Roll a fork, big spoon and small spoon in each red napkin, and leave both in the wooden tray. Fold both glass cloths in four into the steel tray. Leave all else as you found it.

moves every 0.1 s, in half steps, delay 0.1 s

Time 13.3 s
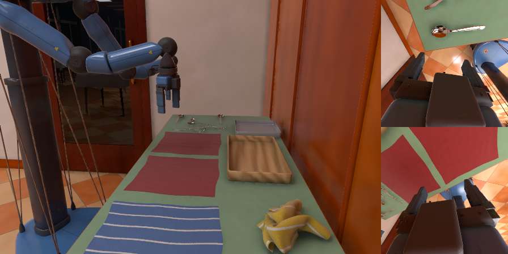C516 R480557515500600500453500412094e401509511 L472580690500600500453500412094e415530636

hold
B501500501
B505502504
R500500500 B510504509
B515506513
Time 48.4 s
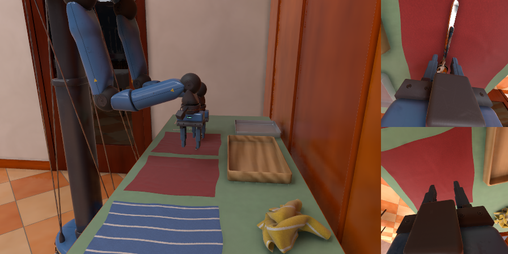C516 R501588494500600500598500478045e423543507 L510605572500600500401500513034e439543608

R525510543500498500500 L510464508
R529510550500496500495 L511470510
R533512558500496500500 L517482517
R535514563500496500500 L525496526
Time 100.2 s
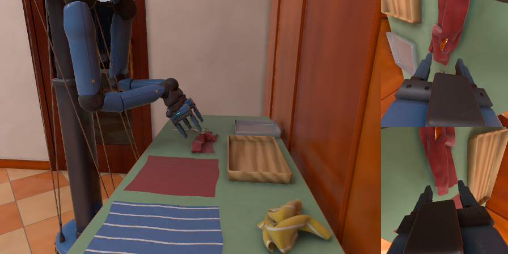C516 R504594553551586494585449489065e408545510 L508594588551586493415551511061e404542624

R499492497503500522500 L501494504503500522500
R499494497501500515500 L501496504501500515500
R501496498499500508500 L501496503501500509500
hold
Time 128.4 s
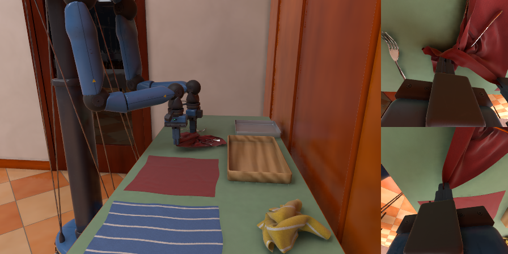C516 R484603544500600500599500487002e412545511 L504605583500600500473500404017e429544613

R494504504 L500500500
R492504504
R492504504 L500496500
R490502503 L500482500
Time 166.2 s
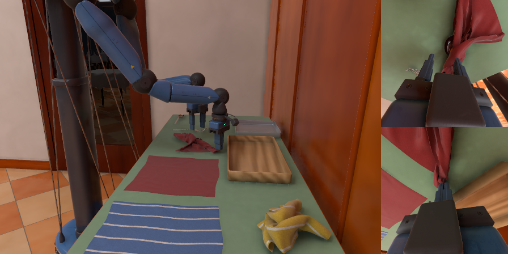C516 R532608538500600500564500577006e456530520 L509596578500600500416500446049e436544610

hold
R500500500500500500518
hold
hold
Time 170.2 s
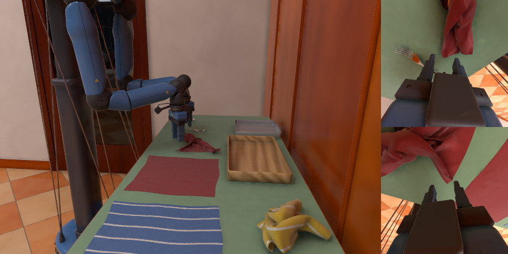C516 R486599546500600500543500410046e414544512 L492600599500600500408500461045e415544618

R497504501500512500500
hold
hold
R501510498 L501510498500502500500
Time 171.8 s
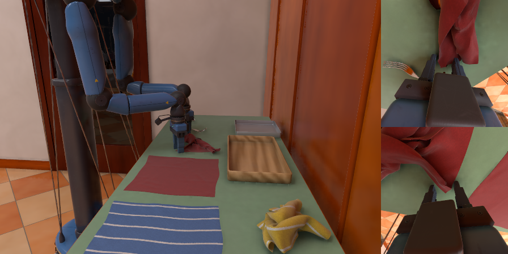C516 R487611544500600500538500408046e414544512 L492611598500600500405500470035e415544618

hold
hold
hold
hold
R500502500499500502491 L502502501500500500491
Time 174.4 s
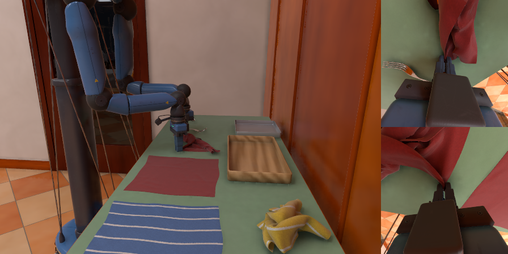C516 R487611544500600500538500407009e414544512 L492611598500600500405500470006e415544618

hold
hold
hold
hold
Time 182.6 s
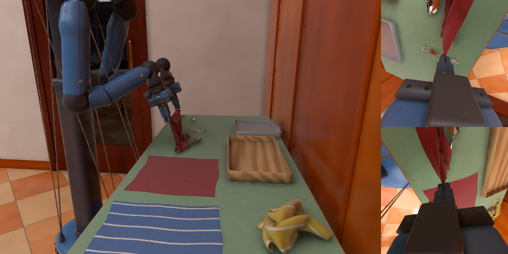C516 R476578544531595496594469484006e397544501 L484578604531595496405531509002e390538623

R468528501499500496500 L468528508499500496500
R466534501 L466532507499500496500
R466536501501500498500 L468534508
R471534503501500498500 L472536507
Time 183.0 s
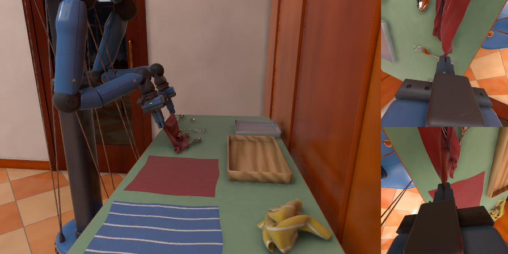C516 R469584544533594496593467484006e391542495 L477584605533594496406533509002e381534625

R476534502 L477536505501500498500
R480536502 L482534504
R483536500501500503500 L483536505500502500500
R487538502501500504500 L486538504499500504500
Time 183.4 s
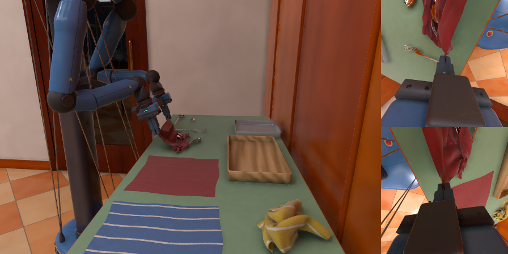C516 R463593545533594496593466484006e389541490 L471594607534594496406534509002e374530627

R487540502501500504500 L489540502501500504500
R489540500501500504500 L490540503502500505500
R491540501502500507500 L490538503500500506500
R491536501502500507500 L491536501500500506500
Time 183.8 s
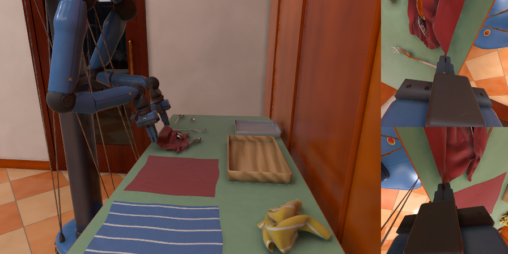C516 R461603545529596496594470484006e389541490 L469603607530595496405530509002e375531626

R491532501501500504500 L491532501500500506500
R494526500501500504500 L493526502501500504500
R496518501 L496520501501500503500
R497510501501500503500 L497510501
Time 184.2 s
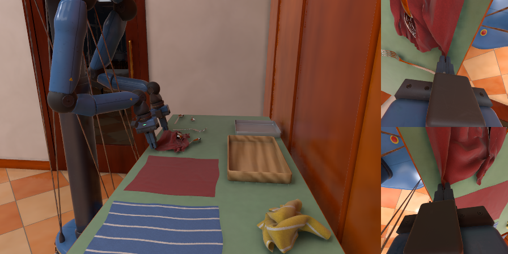C516 R459609545526596497595474484006e389541490 L467609608526596496404526509002e376532626

hold
hold
hold
hold
hold
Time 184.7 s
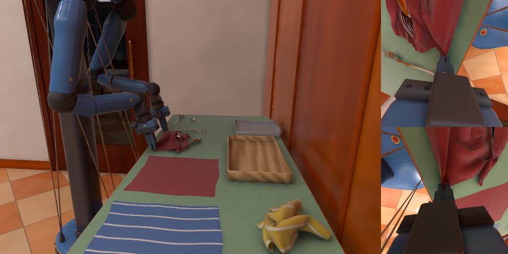C516 R459609545526597497595474483006e389541490 L467609608526596496404526509002e376532625

hold
hold
hold
hold
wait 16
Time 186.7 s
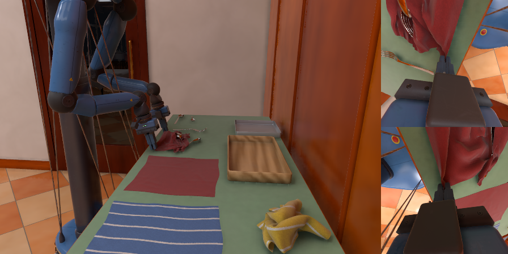C516 R459609545526597497595474483006e389541490 L467609608526596496404526509002e376532625

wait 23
R500500500500500500512 L500500500500500500516
hold
hold
hold
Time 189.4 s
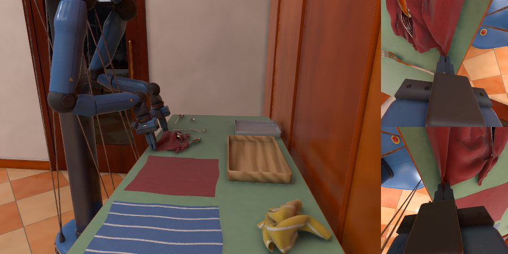C516 R459609545526597497595474483010e389541490 L467609608526596496404526509002e376532625

hold
hold
R500498500500500500518 L500500500500500500518
hold
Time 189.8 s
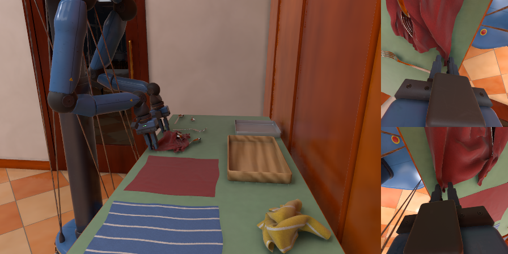C516 R459609545526597497595474483018e389541490 L467609608526596496404526509018e376532625

hold
hold
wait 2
R503490499 L503488499501500503500
R505470498499500502500 L504470499501500504500
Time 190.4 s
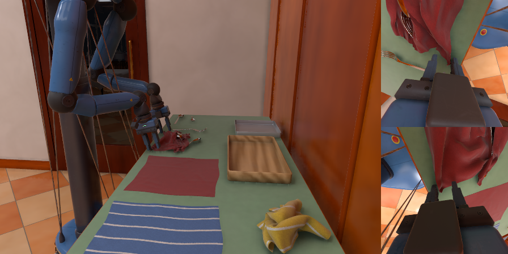C516 R459609545526597497595474484036e389541490 L467609608526597497404526509036e377532626

R509454499500500506500 L509454499501500504500
R515446499501500509500 L516446497502500507500
R522452499501500509507 L521450495501500509506
R529466502501498509500 L527466490500502511500
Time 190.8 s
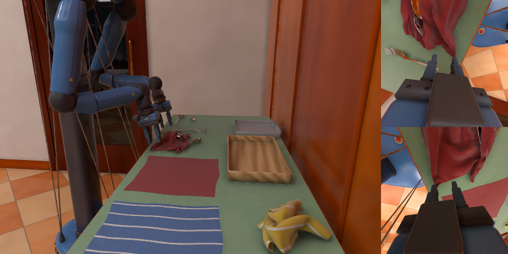C516 R462599545521598498596479483036e390542494 L470598607522598497403522509036e380534624

R540476508500498511514 L534478482502502511513
R549482511500500513500 L543482475502502511500
R556484515500498513512 L547484470502502513515
R559484519502498513500 L550486465501502515500
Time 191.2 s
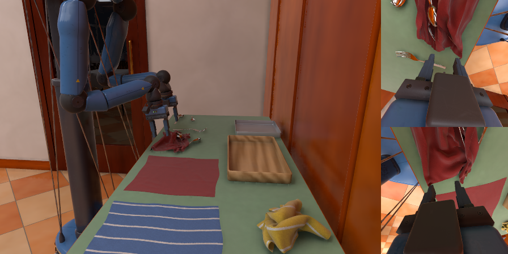C516 R469594546514599498598486484050e396544502 L477594604514599498402514511049e391539624

R559486519502498513507 L549486464502502513506
R555490517500498511500 L546488465502502511500
R547490517501498509507 L540490470500502511507
R538492513502498507500 L531492477499502508500
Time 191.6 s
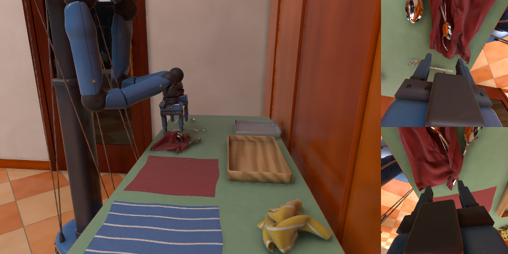C516 R484591551503600500599497486069e415544513 L489591595503600500401503513069e413544619

R525494509501498504500 L518496485
L506498494499500502500
hold
hold
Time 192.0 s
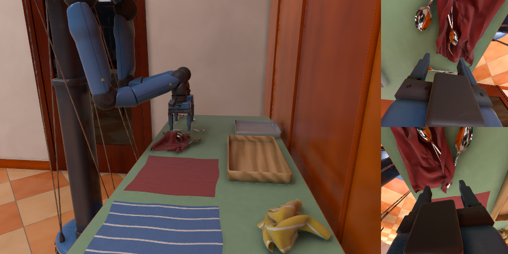C516 R488590552500600500599500487070e419544515 L492590592500600500401500513070e418545618

hold
R498506489500500500495 L508504488500508500500
R495512477 L517510474500514500495
R490516467 L525514464500520500500
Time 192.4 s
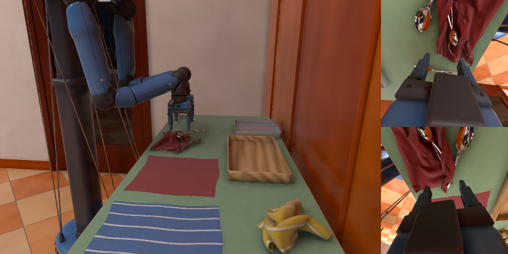C516 R488590551500600500599500487070e418544515 L493590591500600499401500516070e419545617

R489518460 L532516458500524500500
R488520456500500500495 L533518454500526500500
R488522456 L534518452501528498500
R489526460500500500495 L530520456501526498500
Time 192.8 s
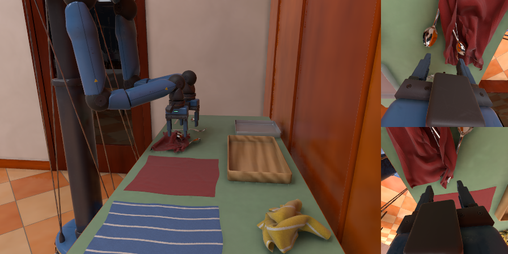C516 R485595542500600500599500487060e411545511 L500595581500600500406500535065e429544613

R489526464 L528522461498524499495
R493526472498500499495 L521522471498518499500
R496526482 L514522479500510500496
R496528492500500500495 L508526490500504500500
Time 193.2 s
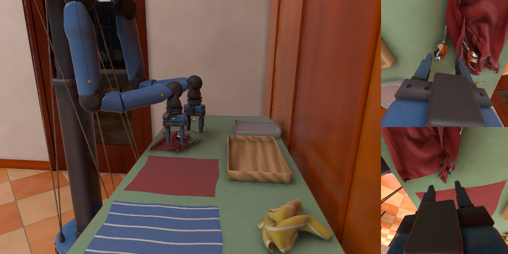C516 R484600535500600500599500487050e408545509 L506599574500600500413500549060e434544610

R499530497 L504528495
R500532500500500500495 L501532498
R500534500 L498532499
R500528500500500500495 L498526499
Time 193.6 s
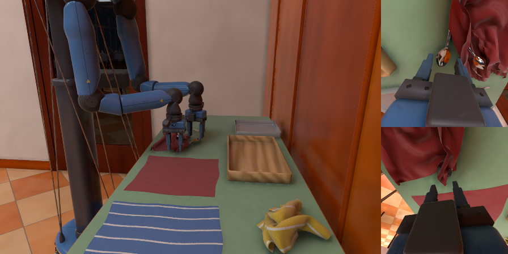C516 R483607534500600500599500487040e408545509 L507606572500600500414500551056e436543609

R500518500 L500518500
R500508500501502498495
L500502500
R498500499500500500500
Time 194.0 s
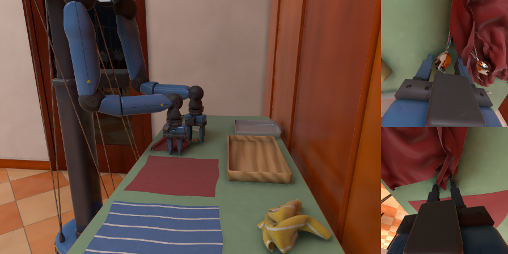C516 R483612534500600501599500487030e408545509 L507610572500600500414500551056e436543609

R498500499500500500495 L498498499500500500494
hold
R500502500500500500495 L500500500
hold
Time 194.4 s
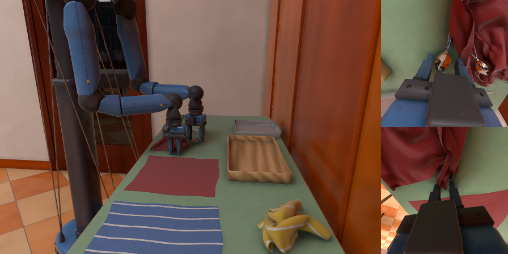C516 R483612534500600501599500486020e408545509 L507610572500600500414500551056e436543609

hold
hold
R500500500500500500495 L500500500500500500494
hold
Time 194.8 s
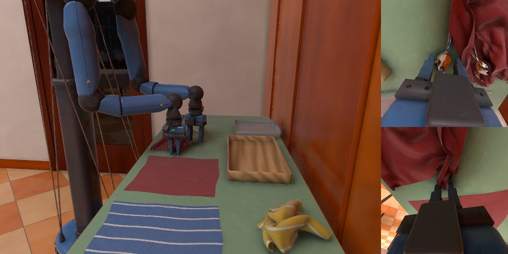C516 R483612534500600500599500486015e408545509 L507610572500600500414500551044e436543609

R500500500500500500495
hold
hold
hold
R500500500500500500497 L500498500500500500495
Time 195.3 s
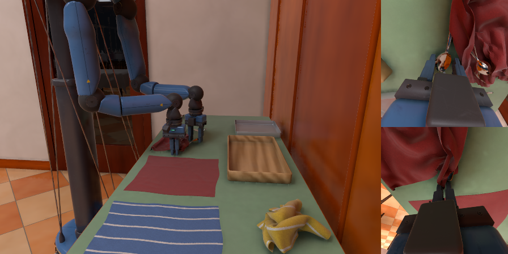C516 R483612534500600500599500486010e408545509 L507610572500600500414500551044e436543609

hold
R500500500500500500497
hold
L500500500500500500495
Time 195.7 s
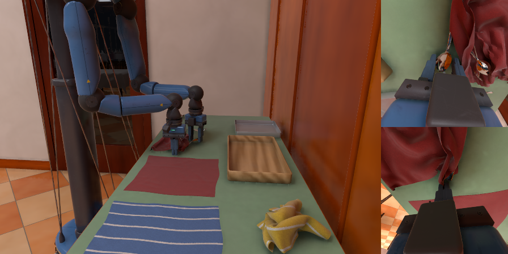C516 R483612534500600500599500486002e408545509 L507610572500600500414500550039e436543609

hold
L500500500500500500495
R500500500500500500505
L500500500500500500495
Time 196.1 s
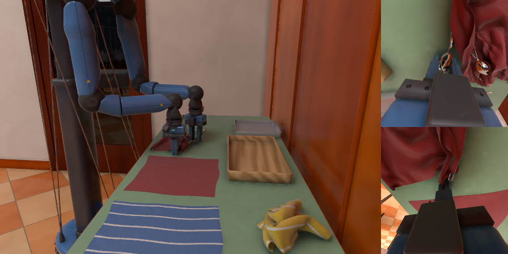C516 R483612534500600500599500486002e408545509 L507610572500600500414500550029e436543609

hold
L500500500500500500495
hold
L500500500500500500495
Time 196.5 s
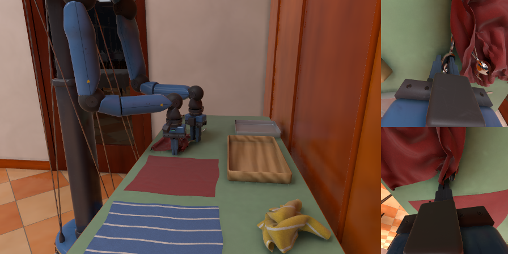C516 R483612534500600500599500486002e408545509 L507610572500600500414500550019e436543609

hold
L498500499500500500496
hold
L498504499500500500497
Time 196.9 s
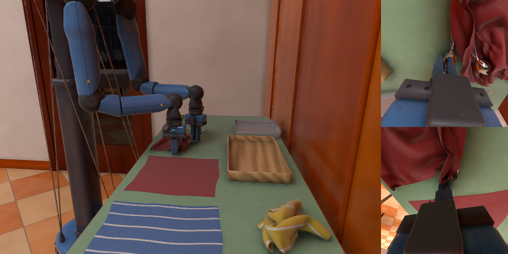C516 R483612534500600500599500486002e408545509 L507609572500600500414500551011e436543609

hold
L499506502500500500497
hold
hold
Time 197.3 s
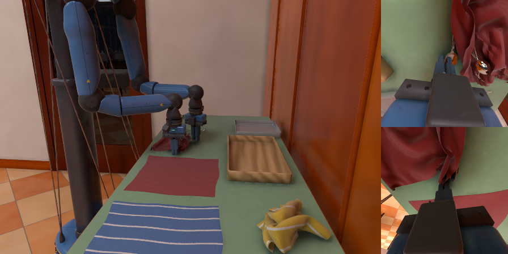C516 R483612534500600500599500486002e408545509 L507609572500600500414500550007e436543609

hold
hold
hold
hold
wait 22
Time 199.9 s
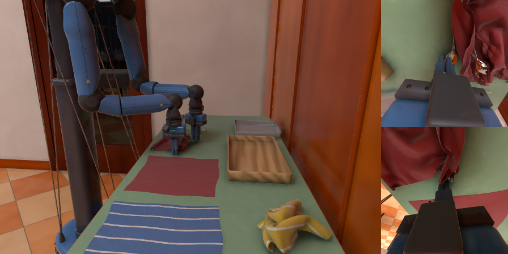C516 R483612534500600500599500486002e408545509 L507609572500600500414500550007e437543609

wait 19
R502498501 L501502504
R502494501 L504496508
R500492500 L507494511
R499494502 L508492513501500498505
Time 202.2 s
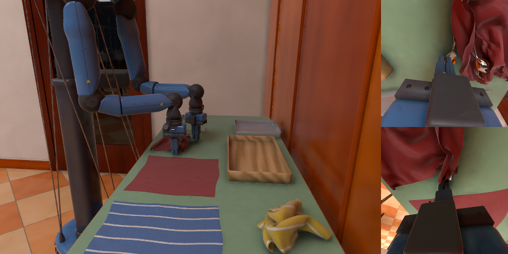C516 R483611534500600500599500487002e408545509 L507608573500600500414500550005e436543609

R500496500 L509494516500500500505
L510494518500500500505
L512494519
L515494522
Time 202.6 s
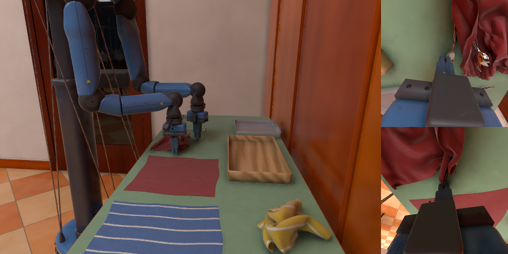C516 R484610534500600501599500486002e408545509 L509607577499600500414500551003e437543609

L516494527501500498505
L517494529
L519496530
L518496527
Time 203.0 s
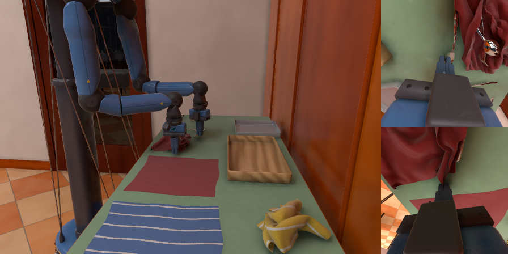C516 R483610534500600500599500486002e408545509 L513606583500600500414500551003e438543610

L516496527
L517496525
L514498522
L513496524
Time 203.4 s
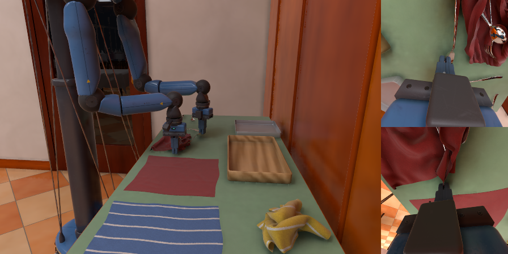C516 R484610534500600501599500486002e408545509 L516605587500600499414500551003e439543611

R498500499 L510498518
L508498513
L504498506
hold
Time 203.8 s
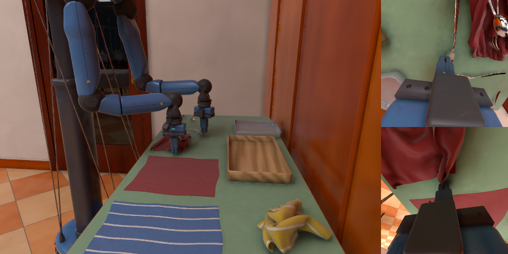C516 R483610534500600500599500486002e408545509 L518605591500600500414500551003e441543611

hold
hold
L505490510500498500500
L511478523500496500500
L519472532499492502500
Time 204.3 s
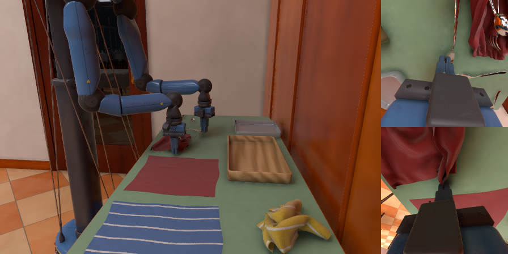C516 R483610534500600500599500486002e408545509 L519604592500600500414500550003e441543611

L524470536499492502500
L526474541500492500500
L524482547500490500500
L526490552502490501500
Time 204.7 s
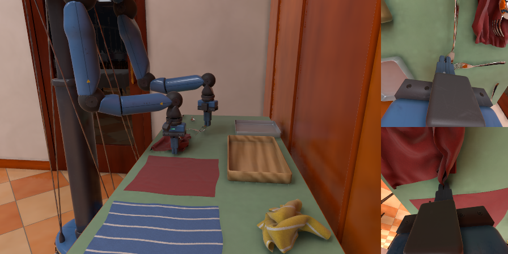C516 R483610534500600500599500486002e408545509 L523598600500600499411500545003e445542612

L526498558502490501500
L529500567501488498500
L532500577501486498500
L532502583500486500500
